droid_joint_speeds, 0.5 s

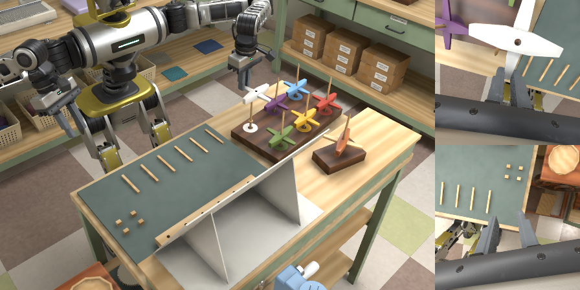R joints 106 82 -72 126 -76 95 22, 356 -298 278, 34 16 -93, 42 -91 0, 29. L joints 101 58 -84 111 -78 102 63, 396 242 209, -1 0 -100, 14 -99 0, 11. Torso joints 384. Base. Camera 1229 -530 964, -58 46 -67, 62 78 0

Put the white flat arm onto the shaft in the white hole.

[0.00, 0.00, 0.00, 0.00, 0.00, 0.00, 0.00, 0.73, 0.00, 0.15, 0.03, 0.17, 0.03, 0.02, 0.02, 1.00, 0.000, 0.000, 0.000, 0.000]
